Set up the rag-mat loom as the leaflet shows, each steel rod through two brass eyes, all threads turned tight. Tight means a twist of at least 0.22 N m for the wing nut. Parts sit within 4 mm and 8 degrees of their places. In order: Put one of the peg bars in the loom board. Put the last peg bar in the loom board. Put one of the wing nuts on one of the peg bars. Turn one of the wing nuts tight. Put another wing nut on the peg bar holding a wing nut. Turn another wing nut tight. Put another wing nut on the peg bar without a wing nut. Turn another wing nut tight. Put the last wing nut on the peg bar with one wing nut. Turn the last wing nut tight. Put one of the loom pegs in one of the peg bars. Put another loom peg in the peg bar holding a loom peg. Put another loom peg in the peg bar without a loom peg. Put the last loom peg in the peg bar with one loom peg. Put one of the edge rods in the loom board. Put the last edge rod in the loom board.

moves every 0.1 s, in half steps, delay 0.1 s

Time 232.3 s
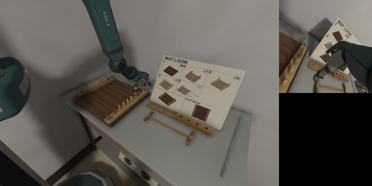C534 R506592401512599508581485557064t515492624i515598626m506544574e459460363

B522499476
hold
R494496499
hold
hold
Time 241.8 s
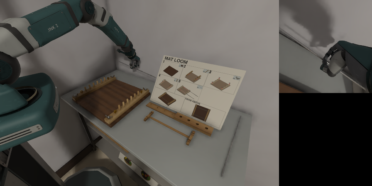C534 R484598486483598509567505574000t518536606i519551608m506544567e445496396

R418496418494498507500t503516491i504484487m500500499
R418502418
R418502418495498505500t503517490i504483486m500500499
R417500419495496505500
R415500419495496505500t503518489i505482485m500500499
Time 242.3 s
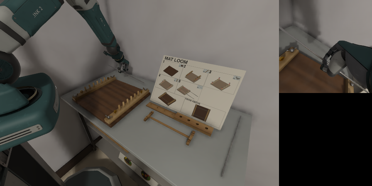C534 R464597465479598506565510575000t518537606i519551608m507544566e437475389

R416500417495496505500
R416502417495496505500
R415500419495494505500t503520488i505481484m500500499
R415500419495494505500
R415500419495492505500i505480482
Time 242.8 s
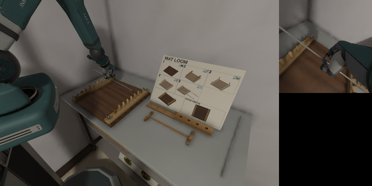C534 R443597443475597502562515577000t518537606i519551608m507544564e429464383

R415502419495492505500t503521487
R415500421495490505500
R418510424495490505500t503522486i505479481m500501499
R423528429495490505500
R440542444495492505500
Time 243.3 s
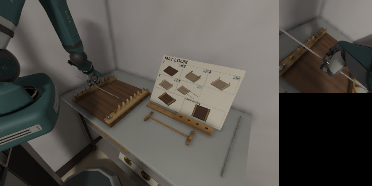C534 R420600420471596495554520582000t518537606i519551608m507545563e419458379

R465550468495496505500
R483540487
hold
R498504500
hold
